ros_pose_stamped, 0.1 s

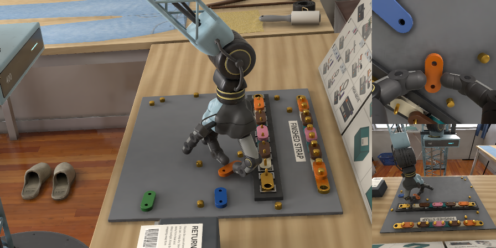R 677 -149 785, -5 5 -100, -70 71 7, 19, tips 0 -23 157, 30 116 164, 0 19 160, -30 116 164. Camera 714 -1305 1512, -10 88 -47, 99 6 -9
pose: {position: {x: 0.6772, y: -0.1490, z: 0.7850}, orientation: {x: 0.378, y: -0.925, z: -0.035, w: 0.014}}
gripper: {position: 0.0186}
thumb: {thumb_x: 0.0000, thumb_y: -0.0229, thumb_z: 0.1574}
index: {index_x: 0.0303, index_y: 0.1157, index_z: 0.1640}
middle: {middle_x: 0.0000, middle_y: 0.0190, middle_z: 0.1596}
ring: {ring_x: -0.0303, ring_y: 0.1157, ring_z: 0.1643}

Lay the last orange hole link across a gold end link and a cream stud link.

pose: {position: {x: 0.6801, y: -0.1504, z: 0.8059}, orientation: {x: 0.418, y: -0.908, z: -0.034, w: 0.015}}
gripper: {position: 0.0039}
thumb: {thumb_x: 0.0000, thumb_y: -0.0189, thumb_z: 0.1564}
index: {index_x: 0.0303, index_y: 0.1077, index_z: 0.1690}
middle: {middle_x: 0.0000, middle_y: 0.0130, middle_z: 0.1576}
ring: {ring_x: -0.0303, ring_y: 0.1077, ring_z: 0.1693}
